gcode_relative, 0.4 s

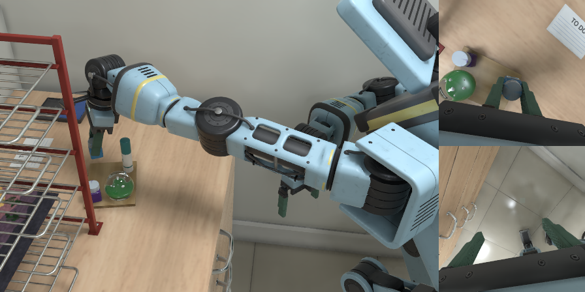R 399 154 528, 0 0 -100, 0 -100 0, 110. L 724 565 702, 7 25 -97, 96 -29 0, 30. Camera -257 936 1492, 62 -48 -62, -60 -80 1

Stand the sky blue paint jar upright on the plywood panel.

T1 G91 G1 X0.0 Y0.1 Z0.0
T2 G91 G1 X0.3 Y0.5 Z-6.8 A0.0 B0.0 C0.3 S0.0
